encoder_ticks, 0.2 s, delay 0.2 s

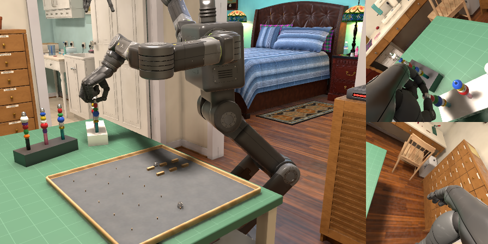R joints 3 129 31 91 120 -77 20, 417 -371 478, 0 0 -100, 100 0 0, 96, tips 15 -12 123, 21 106 124, 4 106 125, -13 107 122, -28 104 102. L joints 91 37 -85 119 52 -93 88, 474 110 144, 0 0 -100, -99 -15 0, 2, tips 18 -34 106, 18 -58 107, 7 -45 63, -10 -43 56, -22 -42 50. Torso joints 258. Base. Camera 479 1350 423, -24 -93 -28, -97 26 -1
2085,3511,2402,3088,3413,1169,2281,96,15,-12,123,21,106,124,4,106,125,-13,107,122,-28,104,102,3079,2470,1079,3397,2639,989,3047,2,18,-34,106,18,-58,107,7,-45,63,-10,-43,56,-22,-42,50,258,0,0,2048

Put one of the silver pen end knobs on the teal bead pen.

2085,3511,2402,3088,3413,1169,2281,96,15,-12,123,21,106,124,4,106,125,-13,107,122,-28,104,102,3069,2532,1089,3405,2665,1136,2837,0,18,-38,105,19,-52,104,7,-45,63,-10,-43,56,-21,-41,51,258,0,0,2048
